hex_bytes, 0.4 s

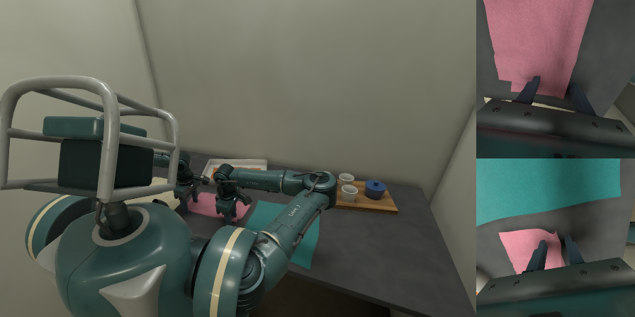R -63 621 645, 3 100 7, -38 8 -92, 35. L -235 621 730, 0 100 0, -40 0 -92, 59. Base. Camera 635, -3 49 87, 100 6 0

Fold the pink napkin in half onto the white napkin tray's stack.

800800800800800800AE97F383E800800800800764800800800
